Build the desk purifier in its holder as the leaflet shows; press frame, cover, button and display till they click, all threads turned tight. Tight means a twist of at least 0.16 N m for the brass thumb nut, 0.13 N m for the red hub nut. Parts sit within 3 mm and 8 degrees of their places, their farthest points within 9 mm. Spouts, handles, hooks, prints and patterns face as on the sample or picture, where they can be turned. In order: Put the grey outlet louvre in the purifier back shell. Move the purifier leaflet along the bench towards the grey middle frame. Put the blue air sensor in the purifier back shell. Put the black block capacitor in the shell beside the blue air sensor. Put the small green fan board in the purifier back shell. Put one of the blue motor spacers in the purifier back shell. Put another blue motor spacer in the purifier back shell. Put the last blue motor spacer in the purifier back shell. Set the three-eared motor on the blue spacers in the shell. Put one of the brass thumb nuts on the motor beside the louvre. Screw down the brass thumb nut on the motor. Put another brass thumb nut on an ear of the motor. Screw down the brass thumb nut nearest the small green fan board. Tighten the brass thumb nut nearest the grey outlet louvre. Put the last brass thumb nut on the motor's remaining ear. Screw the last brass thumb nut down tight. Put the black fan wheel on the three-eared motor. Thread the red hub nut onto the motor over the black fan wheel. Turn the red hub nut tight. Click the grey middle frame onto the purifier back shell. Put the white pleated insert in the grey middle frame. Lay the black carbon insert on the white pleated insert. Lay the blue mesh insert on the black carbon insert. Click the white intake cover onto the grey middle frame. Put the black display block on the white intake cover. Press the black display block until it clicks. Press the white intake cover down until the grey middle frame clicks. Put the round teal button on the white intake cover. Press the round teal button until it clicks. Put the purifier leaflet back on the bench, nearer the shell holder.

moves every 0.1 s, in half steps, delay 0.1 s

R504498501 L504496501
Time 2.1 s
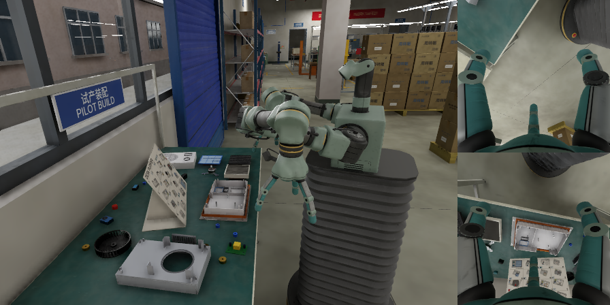C521 R547618565500600500457500410142t500418647i571541647m429541647e571576629 L537604419500600500543500590142t500582647i571459647m429459647e518562484

E490501
E468503
E445505
L502498502 E435506
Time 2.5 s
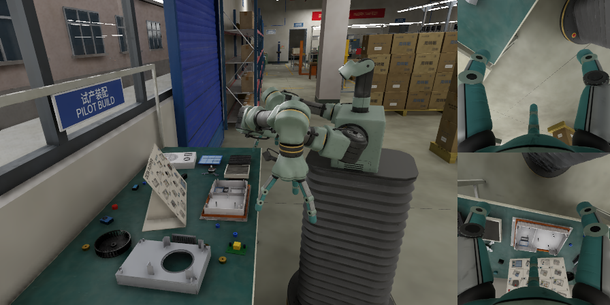C521 R547618565500600500457500410142t500418647i571541647m429541647e571576629 L537604419500600500543500590142t500582647i571459647m429459647e518562484

E448505
hold
hold
hold
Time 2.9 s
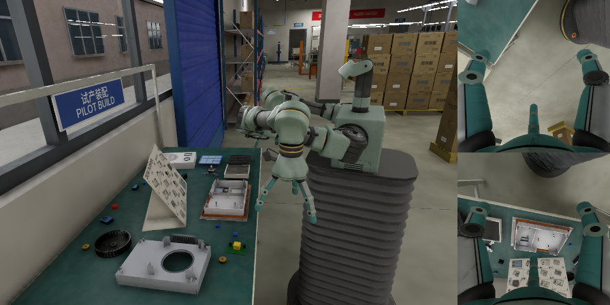C521 R547618565500600500457500410142t500418647i571541647m429541647e571576629 L537604419500600500543500590142t500582647i571459647m429459647e518562484

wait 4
L504496500
L506494499497498499500
L509494496496496497500
L513492494494494496500
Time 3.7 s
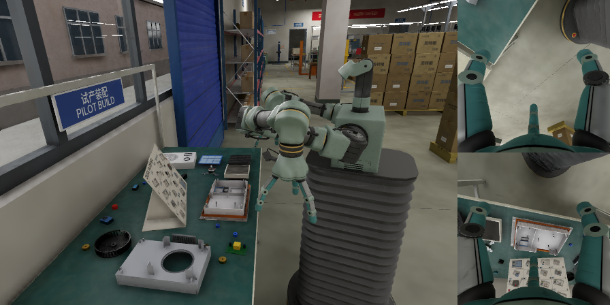C521 R547618565500600500457500410142t500418647i571541647m429541647e571576629 L537604419500600500543500590142t500582647i571459647m429459647e518562484

L517488490491492495500
L520484486488490494500
L524482484485486492500e491536491
L527478483484484490500e489544490
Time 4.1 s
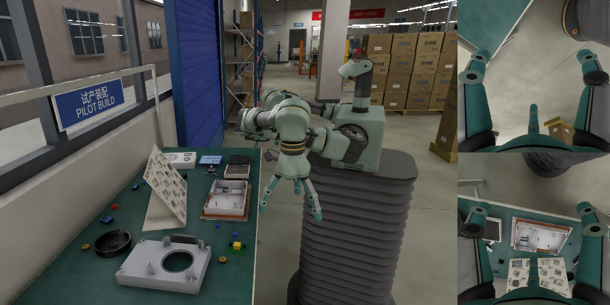C521 R547618565500600500457500410142t500418647i571541647m429541647e571576629 L540603417504600495538503592142t500582647i571459647m429459647e518564483

L531474481481482489500e488552488
L533470480476480487500
R503498501 L535464481473478486500
L536458483468476484500e491560486
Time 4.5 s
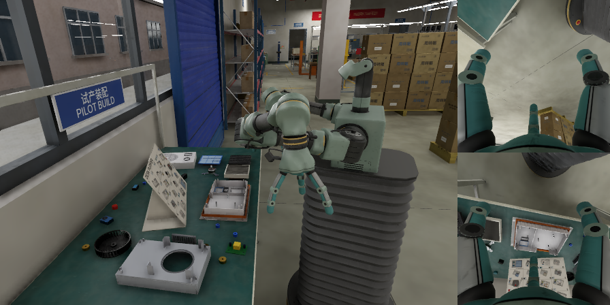C521 R547618565500600500457500410142t500418647i571541647m429541647e571576629 L544599414511598484529512595142t500582647i571459647m429459647e516571481

L537452485466474485500e491568482
L534448488461474483500e494572478
L531442490458474482500e497574475
L527438496454474482500e499578474
